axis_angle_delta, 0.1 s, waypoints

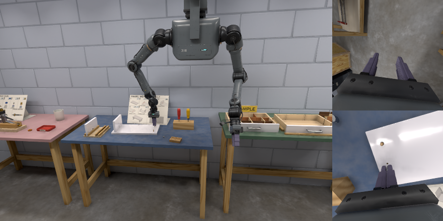R -108 -374 62, 0 0 -100, 5 -100 0, 5. L 317 284 132, 50 4 -86, -86 -9 -50, 50. Base. Camera 1477 96 748, -92 -21 -32, -21 98 -4

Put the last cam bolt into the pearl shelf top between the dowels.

right position: 0.3 0.0 -0.5; rotation: -0.21 0.59 -0.78 0.5; gripper: 0.0
left position: 0.0 0.0 0.0; rotation: -0.04 -0.21 -0.98 0.2
base: 0.0 0.0 0.0
